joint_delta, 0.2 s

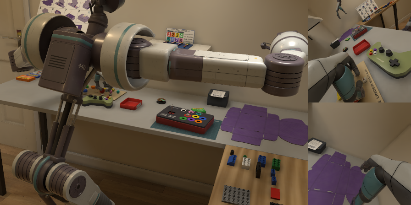R joints 122 84 -90 95 77 -60 23, 713 -635 282, 0 1 -100, 99 -16 0, 119, tips 21 -14 152, 30 130 154, 6 130 155. L joints 69 60 -46 86 104 -73 -71, 692 394 35, 1 -1 -100, -13 99 -1, 9, tips 24 -37 133, 26 -79 136, 9 -54 93. Torso joints 440. Base. Camera -881 -785 729, 83 43 -36, 48 -88 5

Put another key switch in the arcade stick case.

Rt500500500 L482503501503500513490501t500500500i500500500m500500500
